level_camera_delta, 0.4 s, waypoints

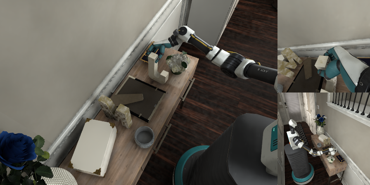R 34 830 726, -45 57 -69, -84 0 54, 38, tips 15 20 124, 20 72 125, 3 72 125, -12 72 121, -28 68 109. Base. Camera 1798, -5 86 52, 100 6 0

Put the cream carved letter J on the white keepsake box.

R462419501500520500486t502539486i500478493m501488496r500495499l500500500
